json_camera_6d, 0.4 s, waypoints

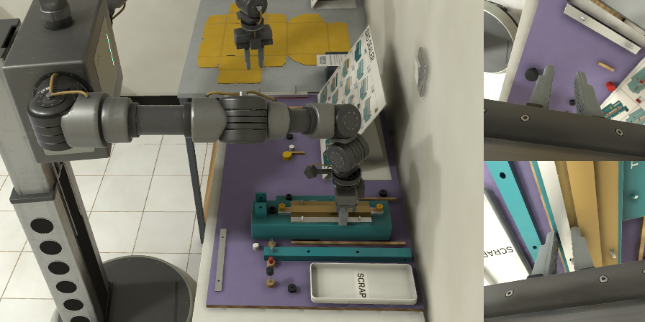R 250 138 1482, 5 76 65, 6 -65 76, 19. L 39 -303 1866, 6 76 65, 98 -16 10, 28. Base. Camera 1973, -6 -76 -65
{"right": {"position": [0.250, 0.138, 1.482], "rotation": [-0.997, -0.003, 0.080, 0.063, -0.650, 0.757], "gripper": 0.019}, "left": {"position": [0.039, -0.303, 1.866], "rotation": [-0.174, -0.636, 0.752, 0.983, -0.156, 0.095], "gripper": 0.028}, "base": [0.000, 0.000, 0.000]}

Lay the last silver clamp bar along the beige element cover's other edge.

{"right": {"position": [0.211, 0.117, 1.459], "rotation": [-0.992, 0.113, -0.056, -0.116, -0.639, 0.760], "gripper": 0.028}, "left": {"position": [0.039, -0.303, 1.866], "rotation": [-0.174, -0.636, 0.752, 0.983, -0.157, 0.095], "gripper": 0.028}, "base": [0.000, 0.000, 0.000]}
